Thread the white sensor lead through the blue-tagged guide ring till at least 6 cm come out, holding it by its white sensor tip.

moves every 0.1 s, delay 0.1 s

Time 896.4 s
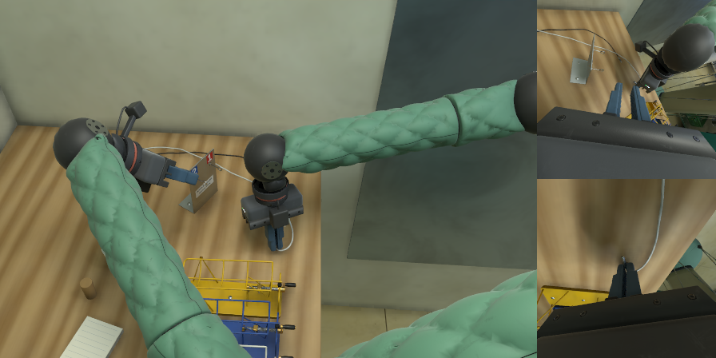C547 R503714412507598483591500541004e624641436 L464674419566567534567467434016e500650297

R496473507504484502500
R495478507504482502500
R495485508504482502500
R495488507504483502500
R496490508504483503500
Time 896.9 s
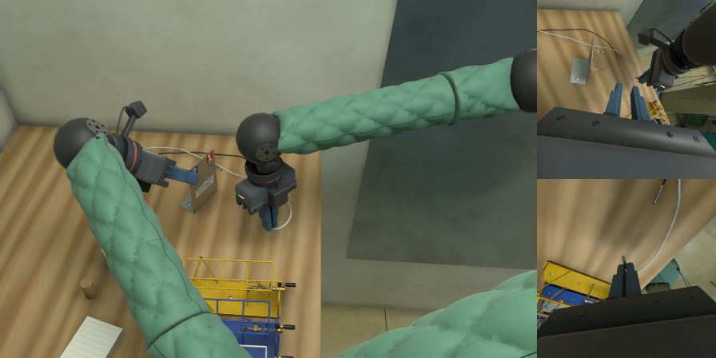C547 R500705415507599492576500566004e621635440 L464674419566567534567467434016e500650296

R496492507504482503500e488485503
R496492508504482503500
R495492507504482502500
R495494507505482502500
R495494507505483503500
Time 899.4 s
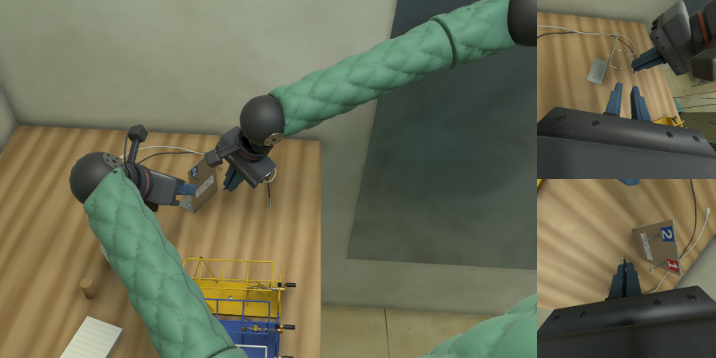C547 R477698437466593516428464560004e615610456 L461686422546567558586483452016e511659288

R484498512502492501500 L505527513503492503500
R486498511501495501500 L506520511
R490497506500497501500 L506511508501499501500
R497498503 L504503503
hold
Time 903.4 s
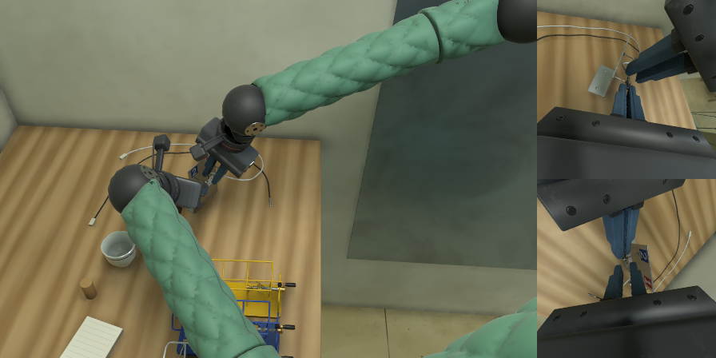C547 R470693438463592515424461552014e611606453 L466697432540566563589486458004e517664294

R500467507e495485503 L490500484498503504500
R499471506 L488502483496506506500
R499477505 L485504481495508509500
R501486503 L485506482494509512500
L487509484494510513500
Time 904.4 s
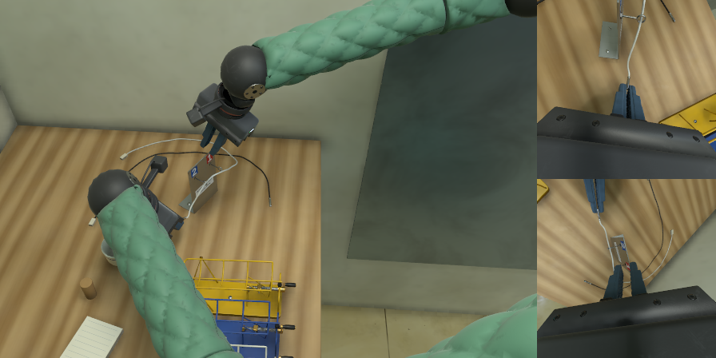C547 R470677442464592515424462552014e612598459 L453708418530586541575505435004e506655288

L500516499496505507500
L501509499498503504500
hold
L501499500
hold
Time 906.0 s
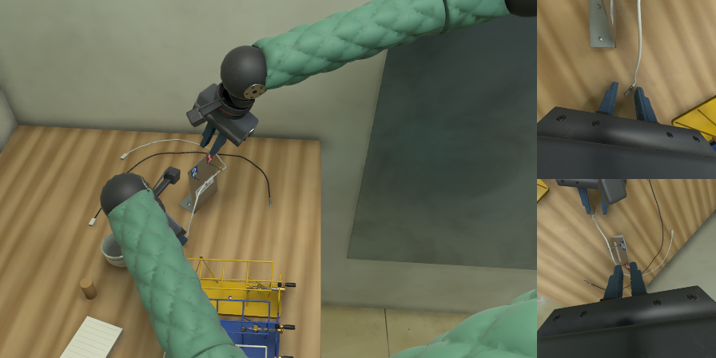C547 R470677442464592514424462552014e612598459 L452714417524591534569508428030e504654289

L507463488
L512456484
R502497499 L513454482
L512462485e492489487
R501498500 L508473490
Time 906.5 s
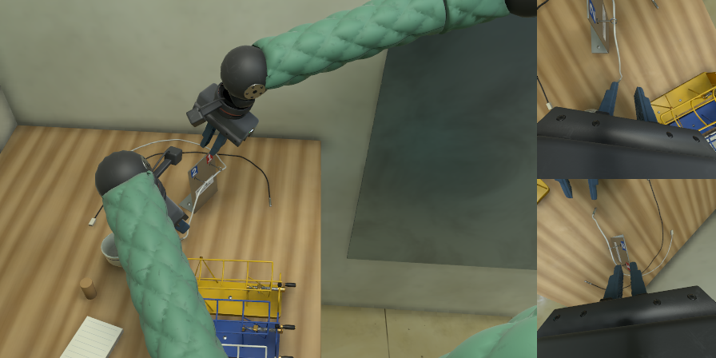C547 R470677442463592515424461552014e612598459 L456695410524591534569509428030e502649279

L505484494
L503493498
hold
hold
hold
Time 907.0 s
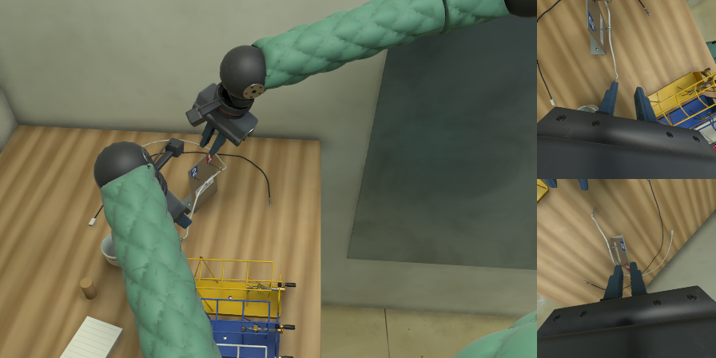C547 R469677442464592514424462552014e612598459 L458689408524591534569508428030e500647275

hold
hold
hold
hold
hold
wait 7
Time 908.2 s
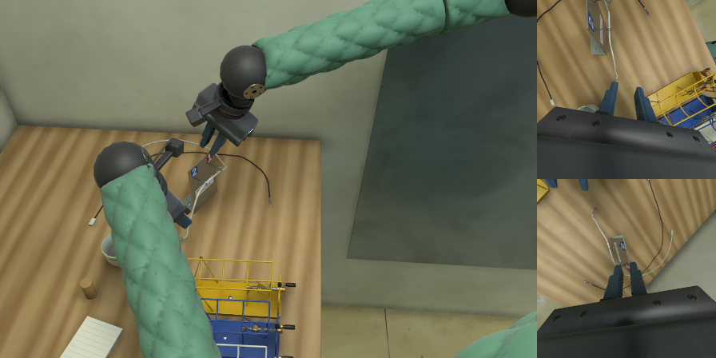C547 R470677442463592515424462552014e612598459 L458689408524591534569508428030e500647275

done
